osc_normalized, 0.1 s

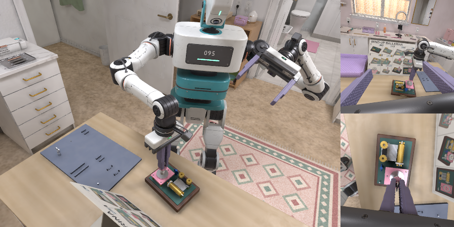R 577 -157 919, 1 1 -100, 74 -68 0, 10. L 449 132 1192, 72 -63 -30, -56 -77 29, 128. Base. Camera 1086 -131 1562, -78 -2 -62, -7 100 6

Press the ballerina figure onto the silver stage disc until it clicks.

[0.000, 0.000, -0.013, 0.000, 0.000, 0.000, 0.89, 0.000, 0.000, 0.000, 0.000, 0.000, 0.000, -1.00, 0.000, 0.000, 0.000]
